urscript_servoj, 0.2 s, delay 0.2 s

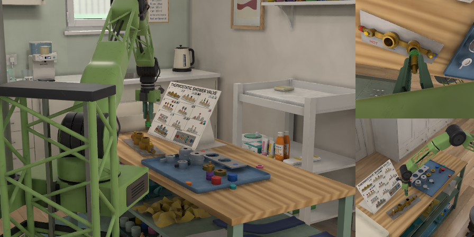R joints -13 54 78 0 48 26, 993 215 140, -1 0 -100, -22 -97 0, 17. Torso joints 726. Base. Camera -1179 -705 628, 92 33 -20, 34 -94 0
servoj([-0.2267, 0.9412, 1.3610, 0.0006, 0.8446, 0.4512])
rq_move(214)
set_torso([0.726])
set_base([0.000, 0.000, 0.0000])

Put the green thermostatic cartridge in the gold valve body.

servoj([-0.2767, 1.0556, 1.1266, 0.0010, 0.9556, 0.4852])
rq_move(233)
set_base([0.000, 0.000, 0.0001])
